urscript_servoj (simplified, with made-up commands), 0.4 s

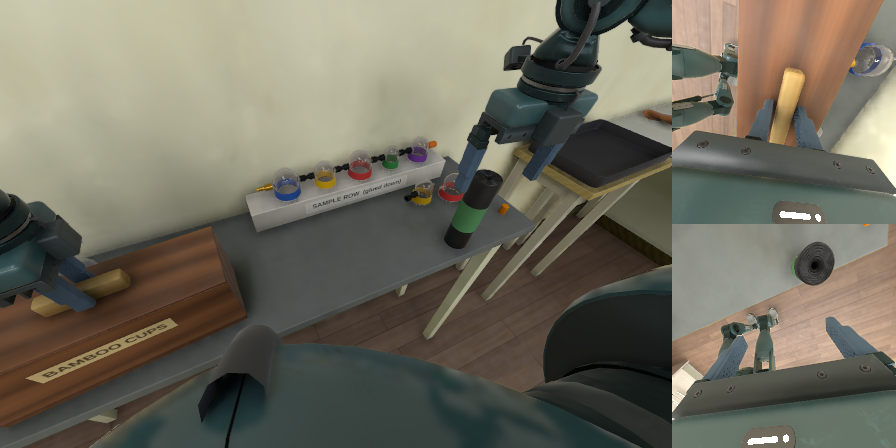R joints -15 113 27 120 -65 88 -141, 348 -339 252, 0 0 -100, -2 -100 0, 110. L joints 100 68 -97 123 -86 90 -23, 375 275 156, 1 0 -100, 98 21 1, 30. Torso joints 416. Base. Camera 106 -21 493, 65 -18 -74, -26 -96 0
right: servoj([-0.2637, 1.9744, 0.4795, 2.0939, -1.1361, 1.5354, -2.4539])
right: rq_move(0)
left: servoj([1.7487, 1.1814, -1.6927, 2.1412, -1.4986, 1.5667, -0.4021])
left: rq_move(185)
set_torso([0.416])
set_base([0.000, 0.000, 0.0000])

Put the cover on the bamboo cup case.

left: servoj([1.7695, 1.1833, -1.6738, 2.1415, -1.4721, 1.5941, -0.4022])
left: rq_move(115)
